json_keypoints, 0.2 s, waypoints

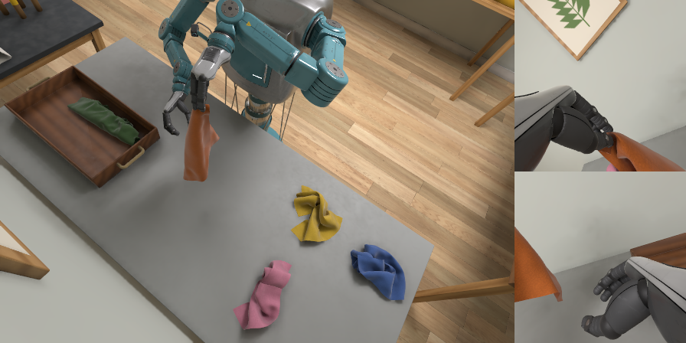R 500 -18 938, 29 81 -50, 94 -34 0, 36, tips 15 21 124, 21 72 125, 4 72 125. L 564 145 1248, 44 17 -88, -82 -33 -47, 0, tips 14 -37 125, 22 -50 126, 3 -50 126. Base. Camera 895 493 1792, -44 -20 -87, -59 79 12
{"right": {"points": [464.3, -116.1, 998.1, 473.1, -8.9, 937.9, 526.0, -27.9, 938.1], "thumb": [15.3, 21.1, 124.0], "index": [21.3, 72.5, 125.3], "middle": [3.7, 72.2, 125.0]}, "left": {"points": [511.5, 124.8, 1354.6, 555.6, 141.4, 1243.8, 572.1, 147.9, 1253.1], "thumb": [13.8, -36.8, 125.3], "index": [22.3, -50.1, 125.6], "middle": [3.5, -49.9, 125.6]}, "base": [0.0, 0.0, 0.000]}

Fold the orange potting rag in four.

{"right": {"points": [464.4, -116.2, 998.5, 473.1, -9.0, 938.3, 526.3, -28.1, 938.5], "thumb": [15.5, 21.0, 123.9], "index": [21.2, 73.0, 125.3], "middle": [3.7, 71.7, 125.6]}, "left": {"points": [508.1, 120.5, 1365.4, 551.7, 139.3, 1254.8, 567.7, 146.8, 1264.2], "thumb": [16.2, -54.3, 119.5], "index": [19.9, -38.5, 120.8], "middle": [4.1, -45.6, 123.8]}, "base": [-0.1, 0.2, 0.000]}
